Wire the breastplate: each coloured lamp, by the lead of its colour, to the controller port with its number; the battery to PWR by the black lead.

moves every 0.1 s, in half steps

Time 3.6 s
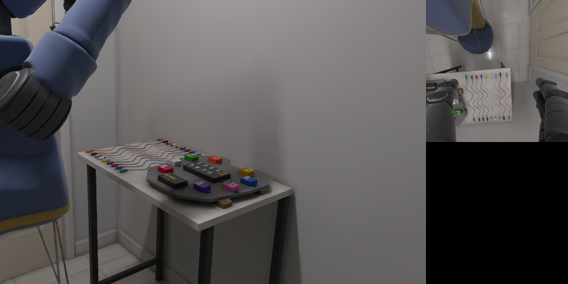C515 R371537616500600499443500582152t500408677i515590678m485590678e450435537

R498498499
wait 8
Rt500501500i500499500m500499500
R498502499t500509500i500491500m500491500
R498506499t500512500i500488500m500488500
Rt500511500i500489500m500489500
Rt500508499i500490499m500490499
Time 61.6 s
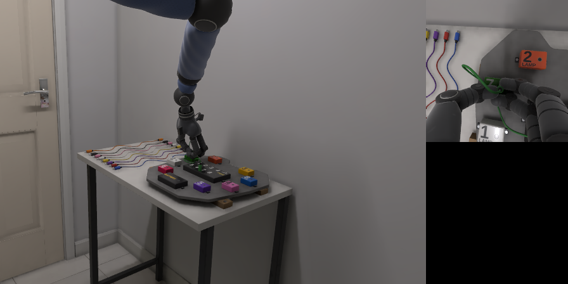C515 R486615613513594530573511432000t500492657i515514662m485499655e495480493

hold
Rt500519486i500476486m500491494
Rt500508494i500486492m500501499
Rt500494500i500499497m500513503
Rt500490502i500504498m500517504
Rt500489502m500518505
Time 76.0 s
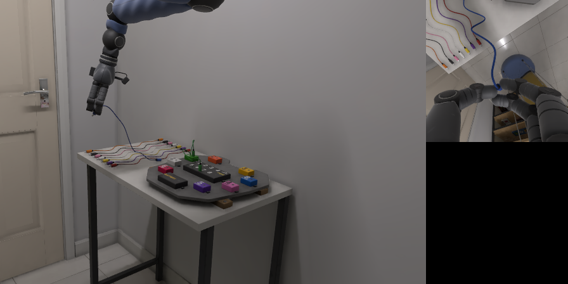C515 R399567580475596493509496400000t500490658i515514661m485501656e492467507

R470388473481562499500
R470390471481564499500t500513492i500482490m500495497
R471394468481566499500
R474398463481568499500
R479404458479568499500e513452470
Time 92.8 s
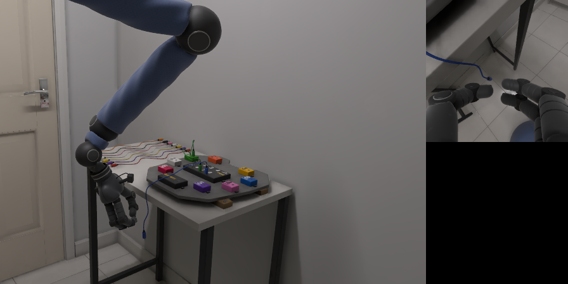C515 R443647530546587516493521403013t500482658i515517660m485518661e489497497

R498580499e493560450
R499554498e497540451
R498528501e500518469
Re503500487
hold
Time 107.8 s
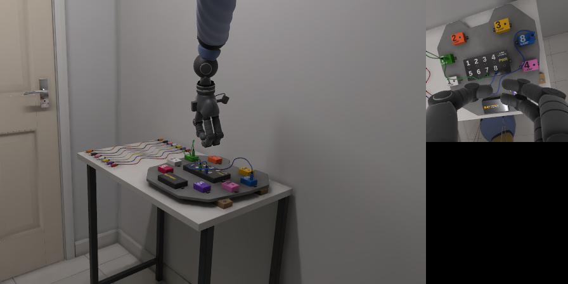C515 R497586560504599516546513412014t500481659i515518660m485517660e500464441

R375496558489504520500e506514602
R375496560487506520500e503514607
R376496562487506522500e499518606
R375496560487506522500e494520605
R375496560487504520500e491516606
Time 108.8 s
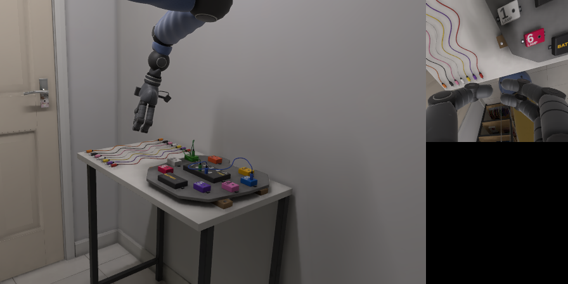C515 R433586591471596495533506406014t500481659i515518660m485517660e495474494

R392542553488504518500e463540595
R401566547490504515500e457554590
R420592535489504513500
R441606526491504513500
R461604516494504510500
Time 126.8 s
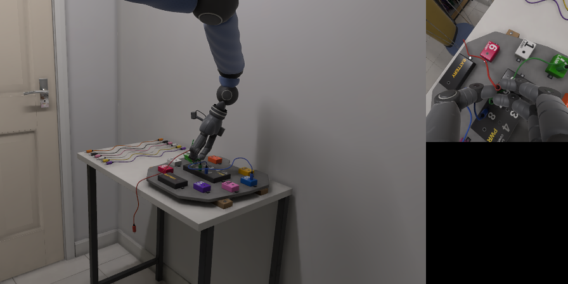C515 R490607575460592499529513595000t500488659i515513661m485503657e497476482

R501520498
R498516499
R498510499
R498508501
R498508499
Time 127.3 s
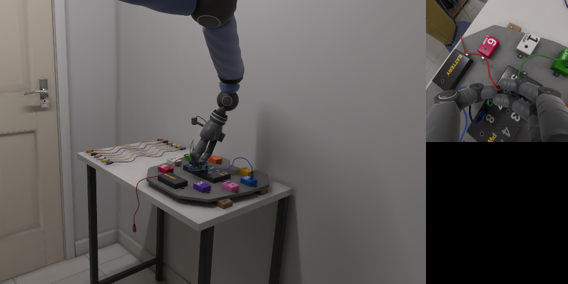C515 R490612575460592498529514595000t500489658i515514661m485503657e497478484

R498508499t500507496m500499500
R498508499t500509495i500488495m500498500
R498508499t500510494i500487494m500497499
Rt500511493i500486493m500497498
Rt500513492i500485492m500496498
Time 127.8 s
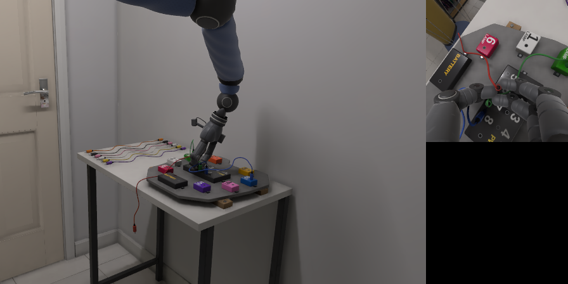C515 R490613576460592498529514595000t500489658i515514661m485502656e496478485

Rt500514491i500483492m500495498
Rt500517489i500481490m500493496
R497506497t500522484i500476486m500489493
R497510497t500523483m500488492
R499512498i500475485
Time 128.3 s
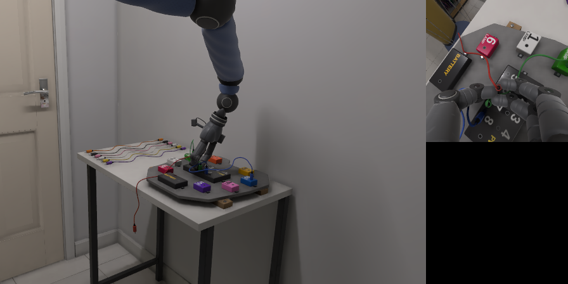C515 R490613575460592498528514595000t500489657i515514661m485500656e496479485

R499512498
R499514498
R499514498
hold
R501510498
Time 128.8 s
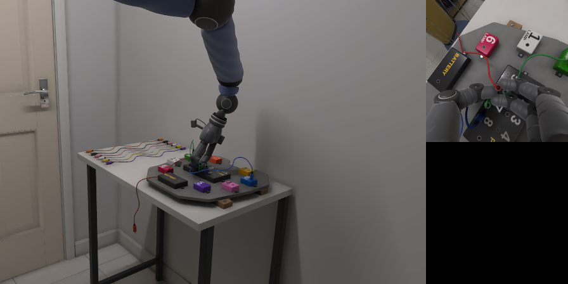C515 R490614575461592498528514595000t500489657i515513660m485500656e496479485

hold
hold
R501514498500500494500
R503516497501500487500
R503516497500500485500
R505518497501500487500
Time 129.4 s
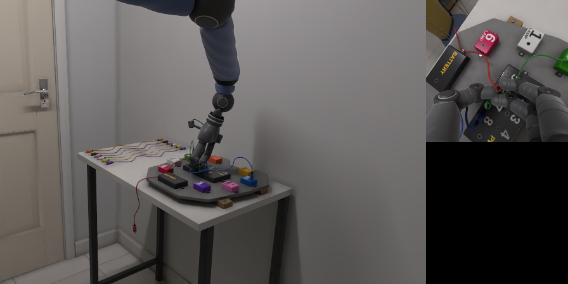C515 R490615575467594499528511595000t500489657i515513660m485500656e497479484

R505520497499502490500
R506522498499502490500
hold
hold
hold
R507522496
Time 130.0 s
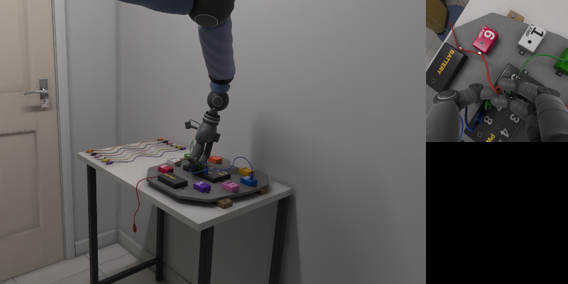C515 R490615576473596499529509595000t500489657i515511659m485499655e497478483

R509526496500500500500
R509528496
R509532496
hold
Ri500478488
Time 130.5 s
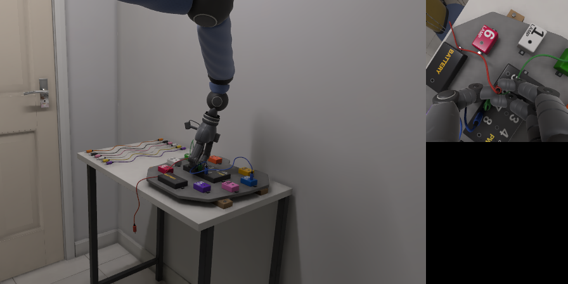C515 R490616576474596499528509596000t500488656i515511658m485499655e497479483

hold
hold
R503518495
R497506497500500500500
R498500499
R497494497
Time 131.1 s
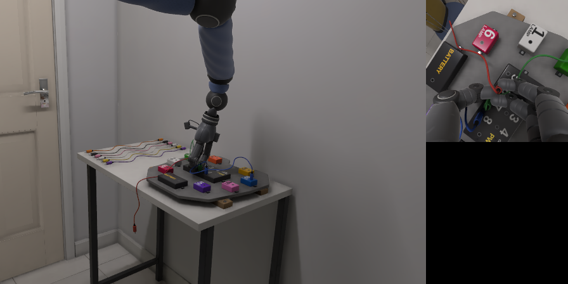C515 R490615576474597499528508596000t500489657i515511659m485499655e497478482

R497492497
R498492499
hold
hold
hold
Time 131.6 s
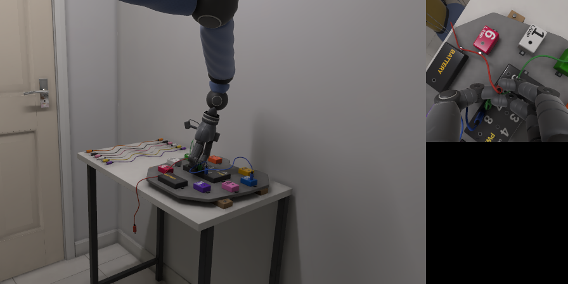C515 R490615575474596499528509596000t500490657i515512660m485500656e497478481

Rt500523483i500476486m500489492
Rt500518487i500481489m500493494
Rt500505495i500493495m500505500
Rt500494500i500503499m500515503
Rt500491501i500505499m500518504
Rt500491502i500505500m500518505
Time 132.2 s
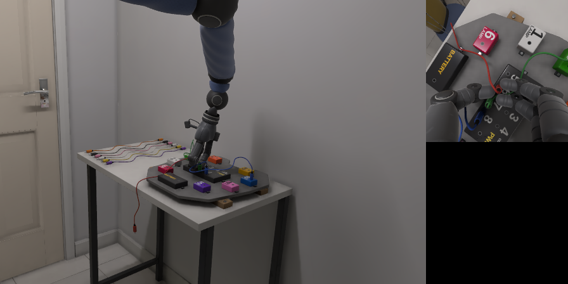C515 R490614576474597499528508596007t500484658i515516660m485511657e497478481

Ri500505500m500514504
Rt500498500i500502500m500511504
Rt500501500i500499500m500509504
Rt500501500i500499500m500508504
hold
Rm500507504
Rm500507505
hold
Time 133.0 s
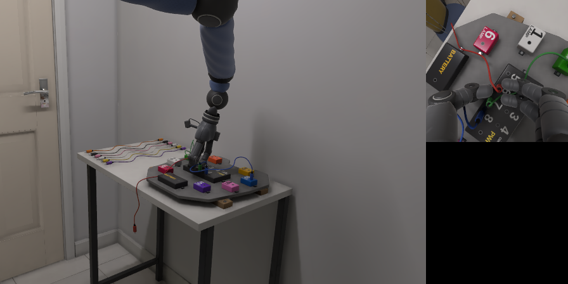C515 R490614575474597499529508595014t500481659i515518660m485518659e497477481

R496484499m500506505e501492504
R496462499m500506505e504482499
R502426499m500505504e506468492
R506396500500498500500m500497499e508460483
R487390489505482497500m500494497e510456466
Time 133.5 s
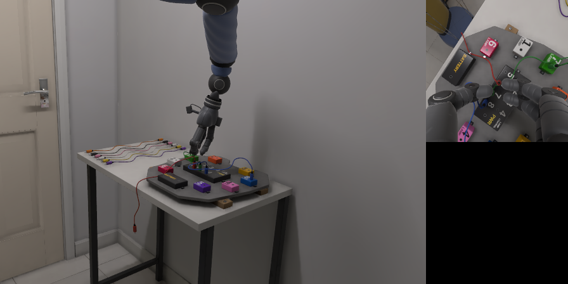C515 R491598576475597500527507596016t500481659i515518660m485522663e499470477

R460408473510460491500e509458454
R437436463515442488500e508466450
R423464458517432485500m500498499e505480457
R420486457514426484500m500499499e503492464
R422496463514424482500e502494475
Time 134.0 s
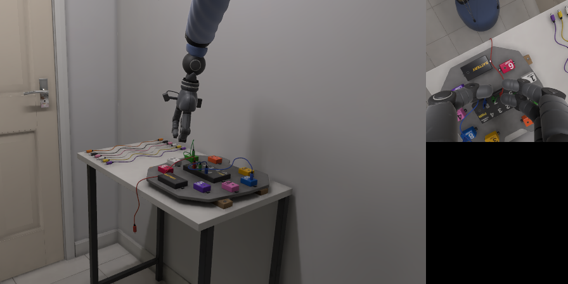C515 R475587566487599503471494596014t500481659i515518660m485517660e501462464

R424506462511424480500e501498481
R426508462509422481500
R428512461507422480500
R428514461505422478500
R430514462503422479500
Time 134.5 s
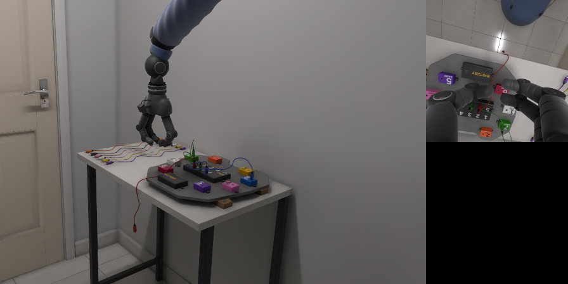C515 R457590557503600507415499553014t500481659i515518660m485517660e501463462

R430514462498422478500e498506525
R431518464496422476500e499510535
R431522466493420475500e498516546
R435532463491422475500e491526554
R439538466489424474500e490534565
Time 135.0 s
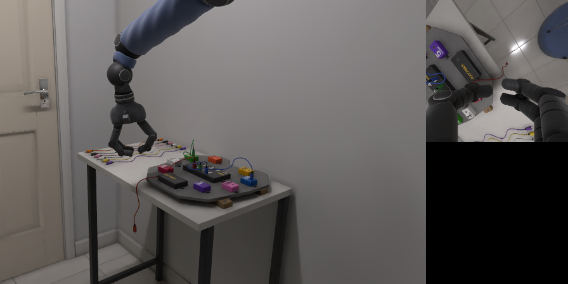C515 R441597548519598510403520485014t500481659i515518660m485517660e500467473

R446552469487424474500e485542570
R456562474485424473500e481548577
R466572480482426472500e476556581
R476576486480428472500e469560578
R485582491478430473500e467560573
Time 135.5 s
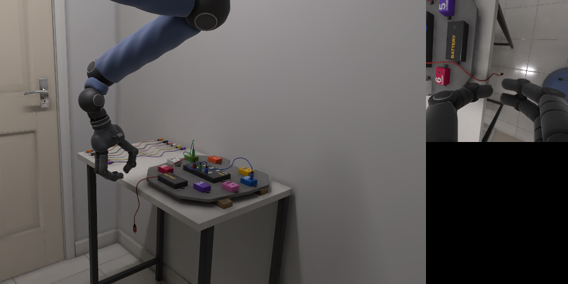C515 R433615543534593513442532425013t500481659i515518660m485517660e494480495

R492588492476432473500e464562567
R494594493476434473500e459564565
R497598495476438473500
R497608495482456480500
R497616495489478490500
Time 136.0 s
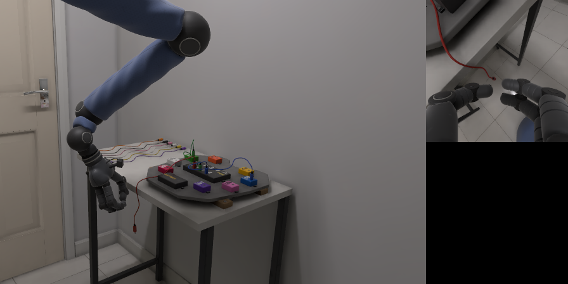C515 R432642542546587516492522403013t500481659i515518660m485517660e483498513

R497612497497492497500e484566477
R498598499e495568441
R499572496e500550444
R499544498e502526460
R496520501e505508478
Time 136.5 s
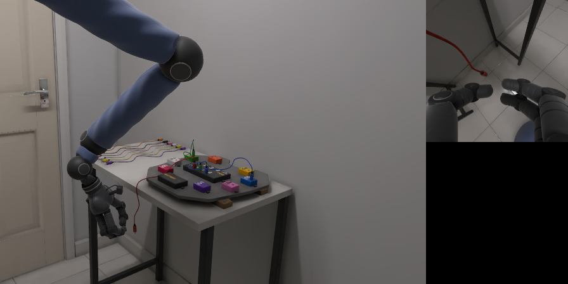C515 R432662542547587516494521402013t500481659i515518660m485517660e479514505

hold
hold
hold
R499496498500500500500
hold
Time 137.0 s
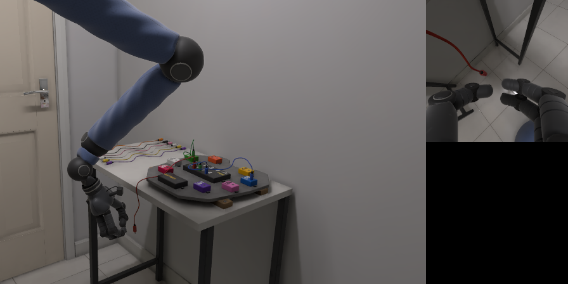C515 R432663542546587516494522403013t500481659i515518660m485517660e479514504

hold
hold
R501502510
R506506521502500501500
R510510530505500505500e508488490
R514508529e514492474
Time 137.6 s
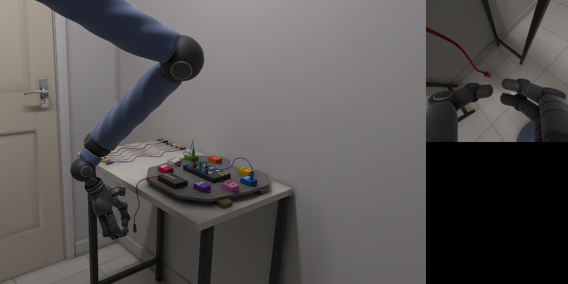C515 R434665545545588518493523403013t500481659i515518660m485517660e480513504

R517508525503500503500e511492480
R516506521503500503500
R515504519
R516502514
R515500509
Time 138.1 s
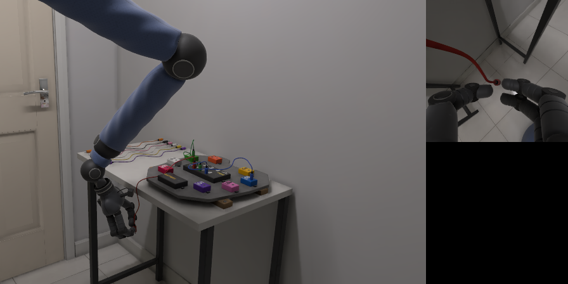C515 R439667551543588519493524403013t500481659i515518660m485517660e481512502

R511498503
R504498501
hold
hold
Rt500504500i500496500m500496500
